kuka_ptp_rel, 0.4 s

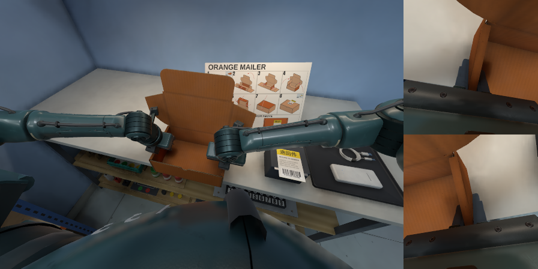R joints 86 14 -108 110 56 -80 107, 415 -3 49, 40 -3 -92, -5 -100 1, 9. L joints 73 62 -96 126 47 -69 71, 426 227 50, 42 -2 -91, -5 -100 0, 9. Torso joints 432. Base. Camera 107 17 508, 66 14 -74, 21 -98 0

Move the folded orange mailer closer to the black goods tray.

R: PTP_REL {A1 0.41, A2 5.24, A3 -0.33, A4 0.02, A5 -0.36, A6 3.14, A7 -4.49}
R: GRIP(7.4)
L: PTP_REL {A1 0.29, A2 -6.45, A3 1.20, A4 -4.05, A5 1.05, A6 -2.28, A7 1.67}
L: GRIP(7.3)
